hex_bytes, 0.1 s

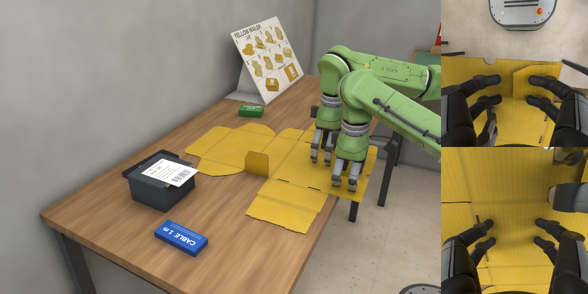R 273 495 830, -1 100 0, -51 0 -86, 69, tips 18 -43 145, 18 43 145, -18 43 145, -18 -43 145. L 297 500 708, 8 99 13, -50 15 -85, 40, tips 19 28 130, 18 -28 131, -18 -28 131, -18 28 130. Base. Camera 512, -2 48 87, 100 5 0

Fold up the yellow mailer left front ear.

8008008008008008005CA8008008008008008008008008008008008007FB80471C800800800AEA800800800800800800800800800800800800800800800
